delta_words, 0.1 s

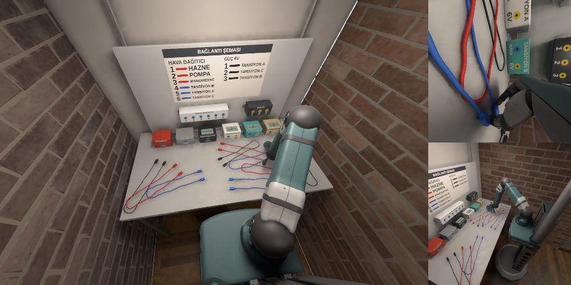R 405 798 598, 62 75 21, -31 0 95, 13, tips 14 27 124, 15 67 126, 6 44 74. Base. Head -7 50. Camera 811, 0 77 64, 100 0 0

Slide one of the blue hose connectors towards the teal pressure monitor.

R down 2 near 1 tipaway 0 close 6t501504500i501494500m500500500 B500500500
